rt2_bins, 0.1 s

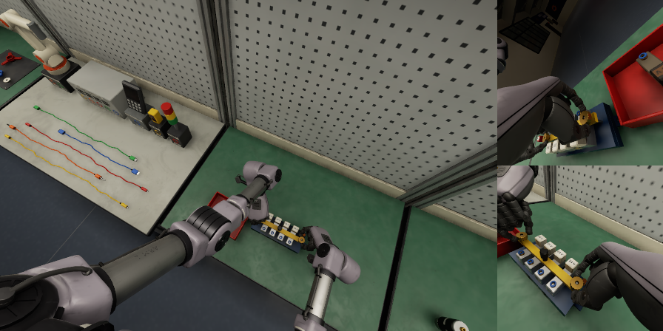R 420 -102 906, -19 31 -93, 94 33 -8, 13, tips 12 26 124, 22 65 125, 5 44 66, -11 40 59, -27 37 53. L 417 87 910, 3 -31 -95, 96 28 -6, 13, tips 15 -26 124, 22 -65 125, 5 -44 66, -12 -41 57, -27 -38 54. Base. Camera 215 29 1806, 39 21 -90, 47 -88 0

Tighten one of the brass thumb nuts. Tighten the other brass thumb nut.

0 128 128 128 128 128 128 209 128 127 128 128 130 128 128 128 128 128 128 128 128 128 128 128 128 128 128 128 128 209 128 128 128 128 127 128 128 128 128 128 128 128 128 128 128 128 128 128
